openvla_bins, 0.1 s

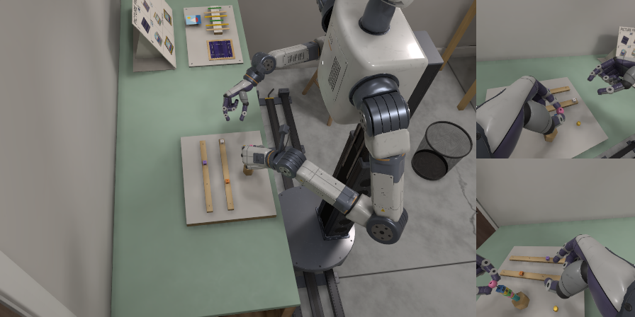R -12 -149 1538, 0 99 14, -100 0 -4, 20, tips 15 22 124, 15 71 125, 7 44 74, -10 40 66, -21 39 59. L 45 -36 1471, -7 -20 98, 100 -3 6, 3, tips 16 -34 124, 17 -58 125, 7 -45 63, -10 -43 56, -22 -42 51. Base. Camera 1388, 3 -55 -83

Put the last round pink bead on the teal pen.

128 128 128 128 128 128 52 128 128 128 128 128 128 128 128 128 128 128 128 128 128 128 128 130 129 128 128 128 0 128 128 128 128 128 128 128 128 128 128 128 128 128 128 128 128 128 128
